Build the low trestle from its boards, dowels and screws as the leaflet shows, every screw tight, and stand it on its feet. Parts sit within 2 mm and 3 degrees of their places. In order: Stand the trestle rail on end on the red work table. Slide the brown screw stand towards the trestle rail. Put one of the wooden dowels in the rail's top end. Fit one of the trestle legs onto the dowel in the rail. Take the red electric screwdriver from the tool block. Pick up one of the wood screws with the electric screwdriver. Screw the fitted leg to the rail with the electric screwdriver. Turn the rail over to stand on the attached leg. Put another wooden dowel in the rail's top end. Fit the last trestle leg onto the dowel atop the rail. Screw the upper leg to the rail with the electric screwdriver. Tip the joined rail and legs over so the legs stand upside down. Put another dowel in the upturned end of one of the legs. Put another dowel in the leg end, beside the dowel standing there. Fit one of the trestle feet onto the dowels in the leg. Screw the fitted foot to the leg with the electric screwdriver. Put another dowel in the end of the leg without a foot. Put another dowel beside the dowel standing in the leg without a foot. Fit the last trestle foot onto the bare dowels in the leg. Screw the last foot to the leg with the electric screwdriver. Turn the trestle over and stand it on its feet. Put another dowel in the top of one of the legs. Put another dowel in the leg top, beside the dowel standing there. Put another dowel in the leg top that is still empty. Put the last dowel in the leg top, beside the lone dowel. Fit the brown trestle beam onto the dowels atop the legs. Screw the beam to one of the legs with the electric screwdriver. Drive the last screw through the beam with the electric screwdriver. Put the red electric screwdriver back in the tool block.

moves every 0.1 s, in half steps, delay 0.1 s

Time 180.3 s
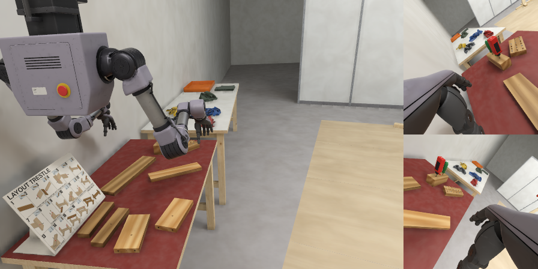C520 R485631603500600500516500599096t515488623i526605624m505606625r484606622l460602603e461600503 L344634660500600500483500401096t515512623i526395624m505394625r484394622l460398603e335594556

hold
B501497501
B502490504
B504480508
B507470512
B510460515
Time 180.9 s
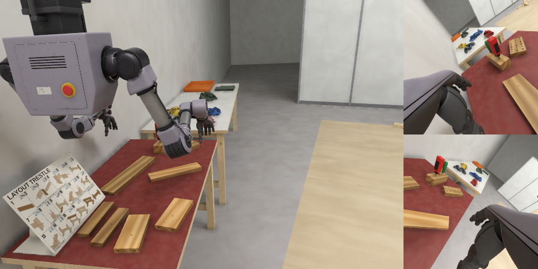C520 R489631605500600500515500599096t515488623i526605624m505606625r484606622l460602603e465600504 L346634659500600500485500401096t515512623i526395624m505394625r484394622l460398603e339594556

B512451518
B513444522
B514438524
B516435525
B517431527
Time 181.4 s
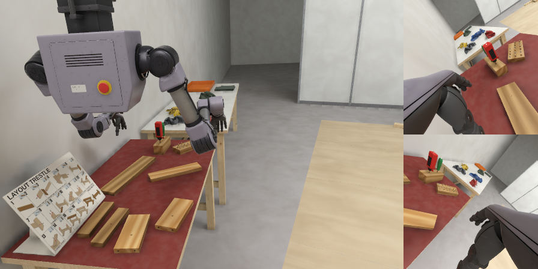C520 R508631616500600500508500600096t515488623i526605624m505606625r484606622l460602603e490600512 L362634659500600500492500400096t515512623i526395624m505394625r484394622l460398603e361594555

B517431527
B517431527
B516434525
B515437524
B514441523
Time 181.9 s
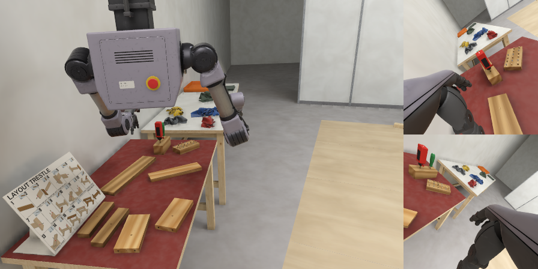C520 R533631632500600500498500600096t515488623i526605624m505606625r484606622l460602603e524600527 L384634661500600500502500400096t515512623i526395624m505394625r484394622l460398603e391594558

B513448520
B511455518
B508465514
B505475510
B503485506
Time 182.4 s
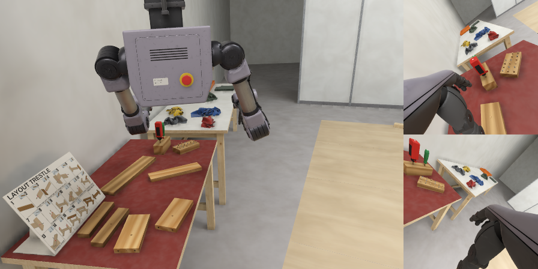C520 R548631644500600500492500600096t515488623i526605624m505606625r484606622l460602603e548600540 L397634664500600500508500400096t515512623i526395624m505394625r484394622l460398603e413594561

B501493502
B500493502
B499485506
B499473511
B499462514
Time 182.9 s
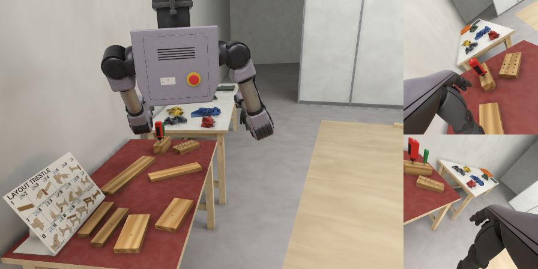C520 R552631646500600500490500599096t515488623i526605624m505606625r484606622l460602603e554600542 L400634663500600500510500400096t515512623i526395624m505394625r484394622l460398603e419594561

B499452518
B498445521
B498439523
B498434524
B498432526
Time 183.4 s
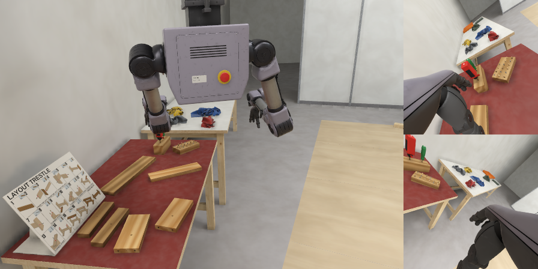C520 R569631653500600500483500599096t515488623i526605624m505606625r484606622l460602603e577600550 L417634660500600500517500401096t515512623i526395624m505394625r484394622l460398603e441594560

B498428528
B499428528
B499430526
B498433525
B498437524
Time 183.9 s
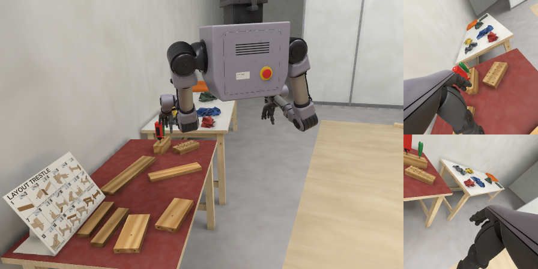C520 R591631666500600500474500596096t515488623i526605624m505606625r484606622l460602603e609600563 L440634658500600500526500403096t515512623i526395624m505394625r484394622l460398603e472594560

B498443522
B499451519
B499461515
B499470511
B499480507
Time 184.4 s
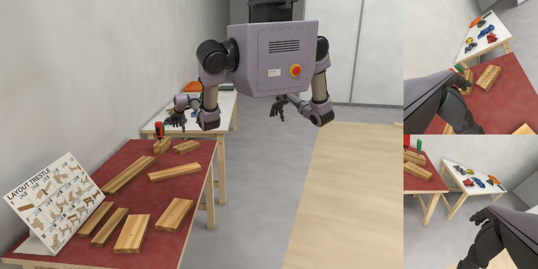C520 R607631676500600500467500594096t515488623i526605624m505606625r484606622l460602603e633600576 L456634658500600500533500406096t515512623i526395624m505394625r484394622l460398603e497594563

B499491504
hold
hold
hold
hold
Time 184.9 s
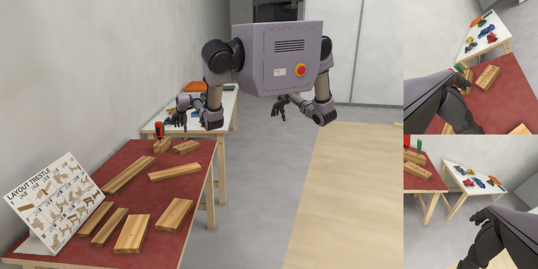C520 R608631677500600500466500594096t515488623i526605624m505606625r484606622l460602603e637600578 L457634657500600500534500406096t515512623i526395624m505394625r484394622l460398603e501594563

hold
hold
R500502500 L500502500
R500512500e500512500 L500512500e500512500
R500530500e500530500 L500530500e500530500
R500546500e500544500 L499546498e500544500
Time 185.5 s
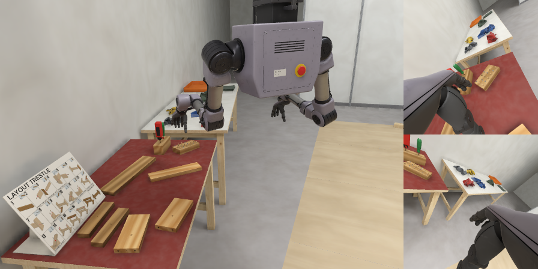C520 R608633678500600500466500594096t515488623i526605624m505606625r484606622l460602603e637601578 L458636657500600500534500406096t515512623i526395624m505394625r484394622l460398603e501595563

R500554500e497548499 L500554500e499548498
R500554500e497546497 L500554500e499546498
R500546500e499544498 L500546500e500542500
R500542500e500542500 L500544500e500542500
R500542500e500544500 L500544500e500544500
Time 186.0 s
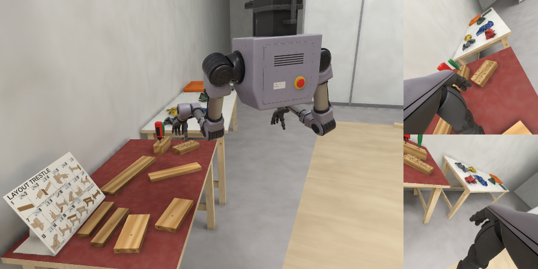C520 R608646678500600500466500594096t515488623i526605624m505606625r484606622l460602603e636612578 L458649657500600500534500406096t515512623i526395624m505394625r484394622l460398603e501606563

R500540500e500542500 L500540500e500544500
R500532500e503542503 L500532500e501544502
R500516500e503528503 L500516500e501528502
hold
hold
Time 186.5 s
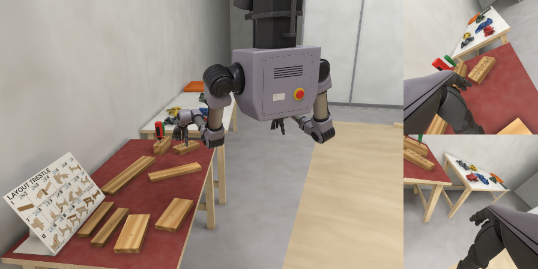C520 R608653677500600500466500594096t515488623i526605624m505606625r484606622l460602603e637623578 L458657657500600500534500406096t515512623i526395624m505394625r484394622l460398603e501617563

hold
hold
L493514486
L483528470500498500500
L473544448500496500500
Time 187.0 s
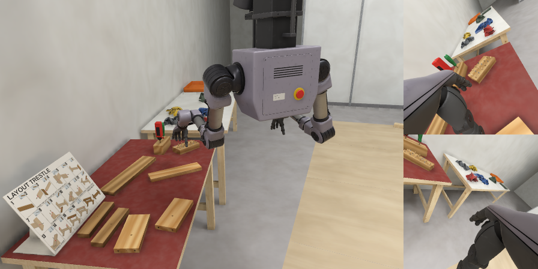C520 R608653678500600500466500594096t515488623i526605624m505606625r484606622l460602603e637622578 L457658656500600500534500406096t515512623i526395624m505394625r484394622l460398603e501617562

L467554438500496500500
L462562431500496500500
L460564429500496500500
L464558436500496500500
L471546449500496500500
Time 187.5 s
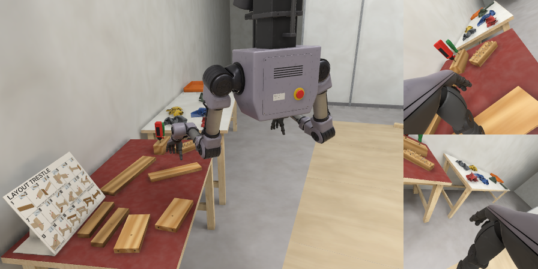C520 R608653677500600500466500594096t515488623i526605624m505606625r484606622l460602603e637622578 L448673639500600500537500407096t515512623i526395624m505394625r484394622l460398603e496623548

L480534463
L487520475
L494508489
hold
hold
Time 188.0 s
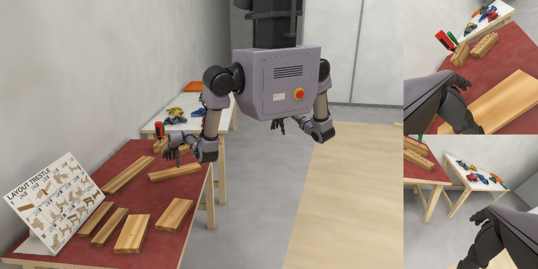C520 R608653677500600500466500594096t515488623i526605624m505606625r484606622l460602603e637622578 L444679632500600500539500408096t515512623i526395624m505394625r484394622l460398603e493625540

hold
hold
L502522499
L502544499500498500500
L502560499
L500560500
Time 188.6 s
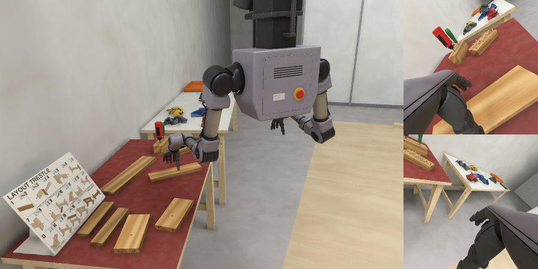C520 R608653677500600500466500594096t515488623i526605624m505606625r484606622l460602603e637623578 L444685632500600500539500408096t515512623i526395624m505394625r484394622l460398603e493625540

L500548500
L500530500
hold
hold
L500500500
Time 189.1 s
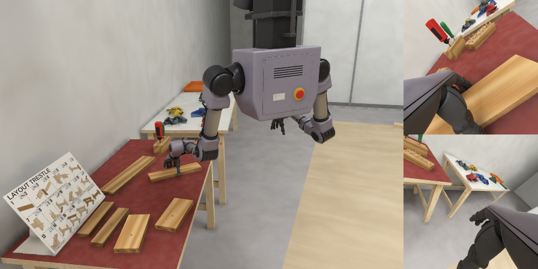C520 R608653677500600500466500594096t515488623i526605624m505606625r484606622l460602603e637623578 L444693632500600500540500408096t515512623i526395624m505394625r484394622l460398603e493624543

Lt500497501i500503501m500503500r500504500l501502501
Lt500496501i500505501m500505500r500505500l501503502
Lt500495501m500505500r500505500
Lt500495501i500505500m500505500r500505500
Lt500494500i500505500m500505500r500505500l500502501
Li500505500m500505500r500505500l501502501
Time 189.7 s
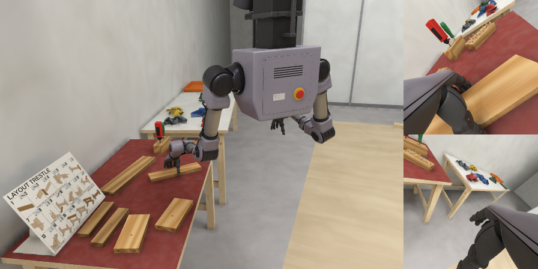C520 R608653677500600500466500594096t515488623i526605624m505606625r484606622l460602603e637622578 L444694632500600500540500408089t515506625i525402626m505400625r485401622l461401605e493624543

Lt500496500i500504500m500505500r500505500l501503501
Lt500496500i500504500m500505500r500505500l501503501
Lt500495500i500504500m500505500r500505500l500501500
Lt499500500i500504500m500505500r500505500l500501501
Lt500498500i500501500m500501500r500501500l501504502
